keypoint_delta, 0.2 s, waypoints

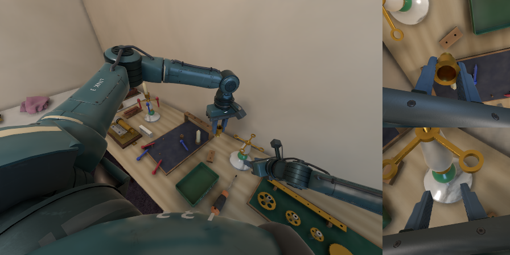R 264 490 323, -15 72 68, 98 0 22, 44. L 117 380 409, 0 100 0, -96 0 -29, 29. Base. Head 32 42. Camera 575, 0 67 74, 100 0 0

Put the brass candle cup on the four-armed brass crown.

R500500500500499499500500499 L542493492531500503469500497 B500500500
